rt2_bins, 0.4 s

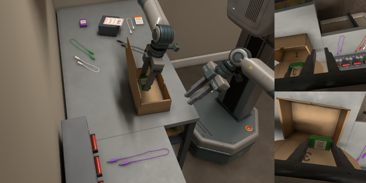R 681 14 143, 24 -9 -97, 30 95 -1, 72. L 572 201 158, 61 -20 -77, 30 95 0, 29. Base. Camera 1112 706 983, -33 -58 -74, -87 49 1

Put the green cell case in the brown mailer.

0 128 128 128 128 128 128 122 128 128 128 128 128 128 196 128 128 128
